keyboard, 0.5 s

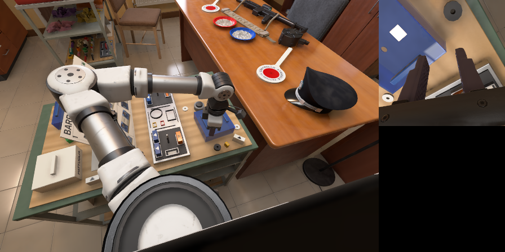R 91 549 360, -1 100 0, -13 -1 -99, 36. Base. Camera 668, 0 83 56, 100 0 0

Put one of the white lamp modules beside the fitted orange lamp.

> d113 f32 w3 e18
